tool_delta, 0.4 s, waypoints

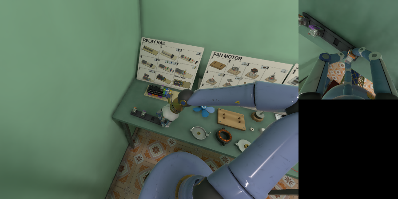R 76 644 345, -32 94 11, 87 34 -36, 18, tips 0 -9 144, 19 10 145, -19 10 146. Base. Head 20 53. Camera 687, 0 80 60, 100 0 0

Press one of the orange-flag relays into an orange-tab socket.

R504481459500500499497t500521486i467482475m535482474 B500500500
